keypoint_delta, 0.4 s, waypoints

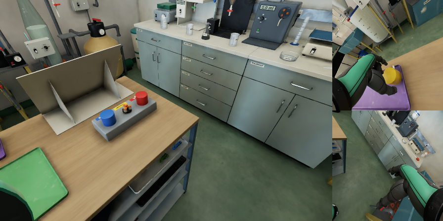R 413 275 164, 0 100 -1, 29 1 96, 96, tips 15 -12 123, 21 106 124, 4 106 125, -13 107 122, -28 104 102. L -704 474 382, -3 100 -1, 87 2 -49, 52, tips 15 -1 124, 15 -92 125, 6 -44 74, -10 -40 66, -22 -39 59. Base. Head 17 39. Camera 532, -1 66 75, 100 1 0

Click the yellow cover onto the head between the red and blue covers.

R500500500t500500500 L500509498482499511518500490t500485500i500514500m500500500l500500500 B500500500
